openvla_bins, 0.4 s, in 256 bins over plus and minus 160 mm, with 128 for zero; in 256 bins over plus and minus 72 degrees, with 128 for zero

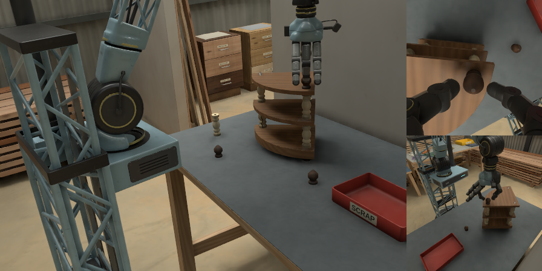R 326 -198 1341, 10 91 40, -20 41 -89, 37, tips 0 -33 176, 30 123 158, 0 28 177, -30 123 158. Base. Camera 684, -10 -91 -39

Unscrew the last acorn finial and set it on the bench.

129 137 132 128 128 128 65 128 123 130 128 130 126 128 136 130 128 133 125 128 128 128
